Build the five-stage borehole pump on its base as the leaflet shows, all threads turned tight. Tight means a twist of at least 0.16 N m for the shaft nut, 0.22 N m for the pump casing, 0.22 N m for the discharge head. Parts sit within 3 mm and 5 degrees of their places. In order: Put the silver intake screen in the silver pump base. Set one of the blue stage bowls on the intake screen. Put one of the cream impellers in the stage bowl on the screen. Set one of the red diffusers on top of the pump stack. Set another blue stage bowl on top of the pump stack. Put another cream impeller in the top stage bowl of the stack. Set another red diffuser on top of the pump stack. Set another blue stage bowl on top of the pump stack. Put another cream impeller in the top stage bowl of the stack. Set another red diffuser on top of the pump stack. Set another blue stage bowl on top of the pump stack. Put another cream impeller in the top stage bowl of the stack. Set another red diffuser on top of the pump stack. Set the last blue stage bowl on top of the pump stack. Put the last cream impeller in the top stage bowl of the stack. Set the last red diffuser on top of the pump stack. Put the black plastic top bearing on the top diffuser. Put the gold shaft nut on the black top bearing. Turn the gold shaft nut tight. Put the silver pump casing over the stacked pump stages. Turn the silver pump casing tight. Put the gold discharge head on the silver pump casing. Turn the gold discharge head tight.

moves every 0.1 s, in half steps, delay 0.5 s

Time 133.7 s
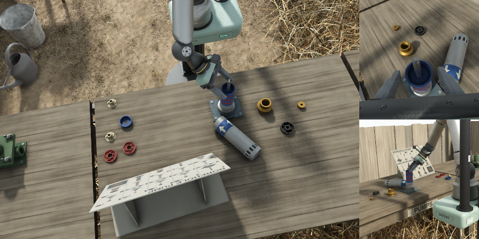C563 R523742403566571474463500407069e491639484

R401526472501506502500e453526461
R403528469501506502500
R403524471500504500500
R403522471500504500500
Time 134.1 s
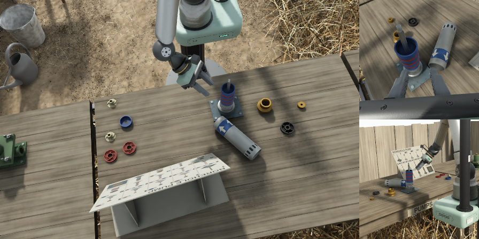C563 R503744402565570472460500408039e486641481

R400522474500506500500
R400522474
R400522474500504500500
R402522474500506500500
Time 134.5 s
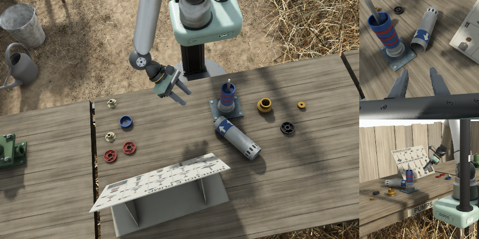C563 R481749396564571470457500410039e476647473

R404522473498506501500
R401522472498506501500
R402524474500506500500
R402524474500506500500
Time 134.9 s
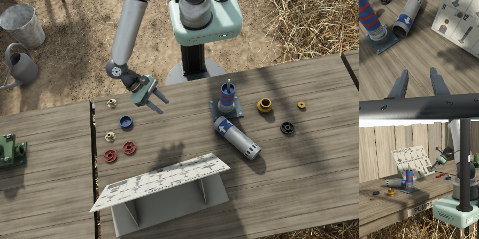C563 R459754390563571468454501411039e465656465

R401524472500506500500
R402526474500506500500
R409528475498506501500
R419528478
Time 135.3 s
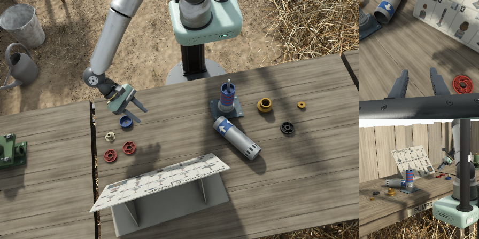C563 R438759384562571465450500413039e454668459

R438524482500504500500
R460520488
R482512492
hold
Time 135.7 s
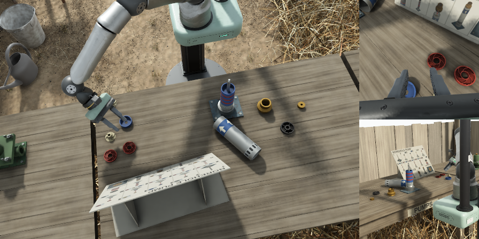C563 R416765379560571463447500415039e442685455

hold
hold
R499508498498514501500
R498516496498528501500
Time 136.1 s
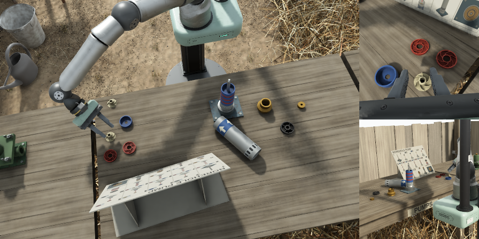C563 R407769376560571462446501416039e436697454

R498520496500534500500
R498522496500534500500
R498520496500534500500
R498516496500532500500
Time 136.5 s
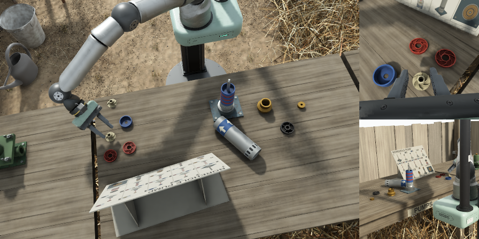C563 R407770376558571459442500418039e436695455

R499514498500520500500
R500510500
hold
hold
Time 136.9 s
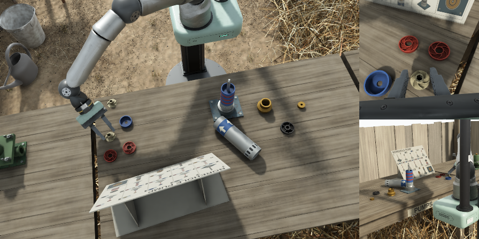C563 R406775375546570445423500436039e439687457

hold
R500500500500500500460
hold
hold
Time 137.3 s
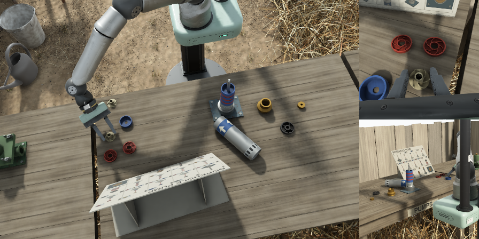C563 R406777375541570442418500443039e440685457

hold
R500494500
R503484501
R517468504501498502500
R536454509501496502500
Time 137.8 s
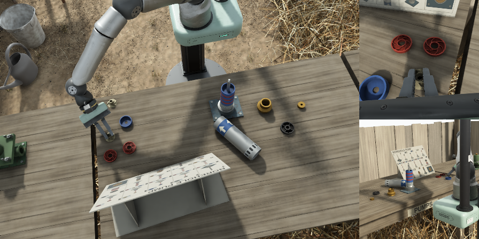C563 R406777375540570442418500443014e440685457

R557448513502494499500
R577448518502490499500
R590454519500488500500
R595458521500488500500
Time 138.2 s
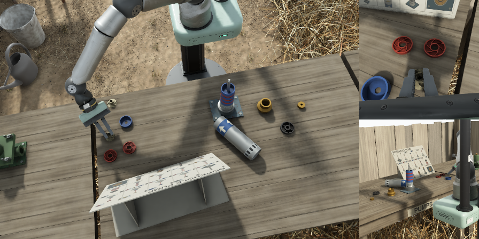C563 R408773375540571442418500443014e442682458

R595460521499488498500
R594460522501486497500
R592458522502484499500
R591454520500484500500
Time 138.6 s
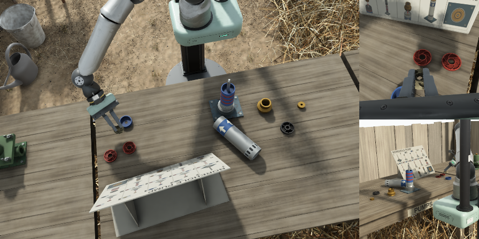C563 R423762378544571445422499438014e451668462

R591450520500484500500
R588448519500482500500
R588448519500482500500
R591450520502484499500
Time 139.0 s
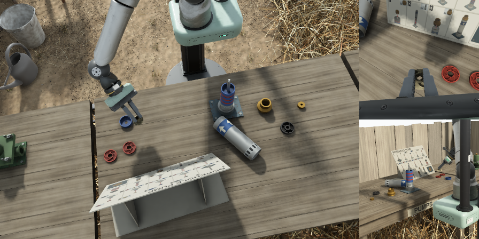C563 R444753383549571450429500430014e462656467

R592454522502484499500
R594458522500484500500
R594462522499486498500
R594464523499486498500
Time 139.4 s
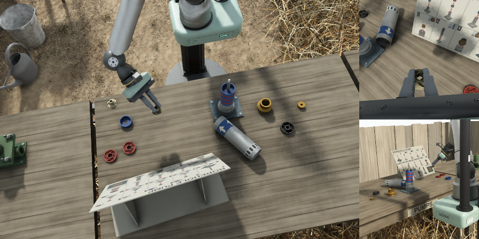C563 R464742387555571456438499422014e472647475

R596466523500486500500
R596468523500488500500
R596470523502488499500
R596472523502488499500
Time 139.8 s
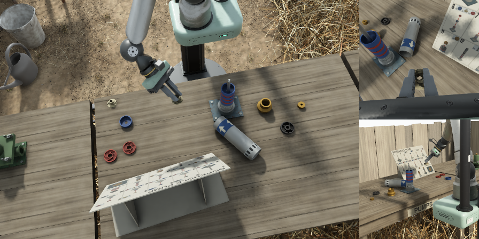C563 R484733392560571462447500415014e481641483

R592476522500488500500
R585480521500490500500
R565488516500492500500
R543496510
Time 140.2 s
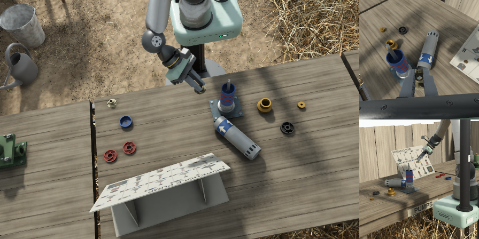C563 R506725397563571469456500410014e489637490

R522500506499498498500
R507500501
hold
hold
